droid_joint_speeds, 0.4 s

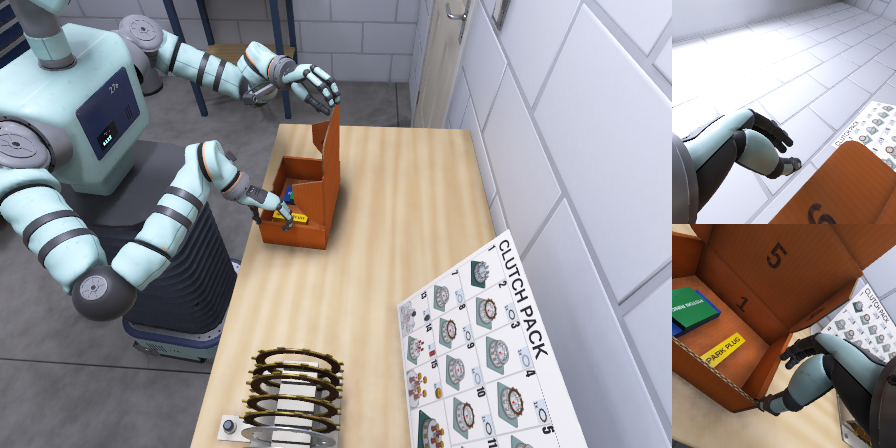R joints 62 48 -50 122 75 -115 112, 492 -123 89, 3 0 -100, 100 -3 3, 54, tips 12 5 105, 18 75 105, 3 69 105. L joints 63 22 -26 106 25 -60 52, 608 -18 333, 74 -41 -53, -46 26 -85, 17, tips 13 -25 105, 18 -54 105, 4 -55 105. Torso joints 229. Base. Camera 737 -638 745, -12 63 -77, 98 17 -1

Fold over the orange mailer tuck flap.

[0.00, 0.00, 0.00, 0.01, 0.00, 0.00, 0.01, 0.32, 0.000, -0.022, 0.001, 0.000, 0.012, 0.002, 0.000, 0.006, 0.000, -0.09, -0.01, 0.00, -0.07, -0.16, 0.12, -0.02, 0.79, 0.000, 0.000, 0.000, 0.000, 0.000, 0.000, 0.000, 0.000, 0.000, 0.000, 0.000, 0.000, 0.000]
